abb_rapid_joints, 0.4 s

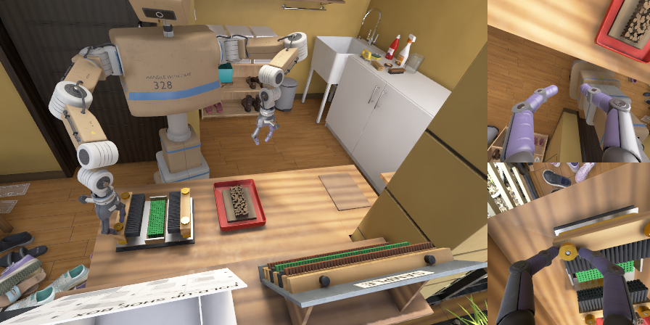R joints 94 21 -126 48 -65 25 -24, 507 -350 918, 0 0 -100, -82 57 0, 31, tips 0 -24 146, 0 24 146. L joints 113 44 -120 118 -70 8 -101, 343 303 986, -1 0 -100, 13 -99 0, 35, tips 0 27 146, 0 -25 146. Torso joints 569. Base. Camera 1104 -236 1689, -63 38 -68, 44 89 8
T_ROB_R: MoveAbsJ [94.1,21.4,-126.1,48.1,-64.7,25.1,-23.9], vmax, fine, tool0;
T_ROB_R: g_MoveTo 31.1;
T_ROB_R: Set_thumb [0.0,-23.9,145.9];
T_ROB_R: Set_index [0.0,23.8,146.3];
T_ROB_L: MoveAbsJ [112.8,44.1,-119.8,118.5,-70.4,7.5,-100.9], vmax, fine, tool0;
T_ROB_L: g_MoveTo 35.4;
T_ROB_L: Set_thumb [0.0,26.5,145.8];
T_ROB_L: Set_index [0.0,-25.5,146.3];
Set_torso [568.8];
Set_base [0.0,0.0,0.0];

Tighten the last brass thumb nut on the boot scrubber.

T_ROB_R: MoveAbsJ [95.5,21.0,-129.2,49.1,-62.9,27.2,-76.5], vmax, fine, tool0;
T_ROB_R: g_MoveTo 31.8;
T_ROB_R: Set_thumb [0.0,-24.7,145.9];
T_ROB_R: Set_index [0.0,24.0,146.2];
T_ROB_L: MoveAbsJ [113.3,44.2,-119.6,118.6,-70.8,8.0,-100.8], vmax, fine, tool0;
T_ROB_L: g_MoveTo 35.6;
T_ROB_L: Set_thumb [0.0,26.1,145.8];
T_ROB_L: Set_index [0.0,-25.6,146.3];
Set_torso [565.9];
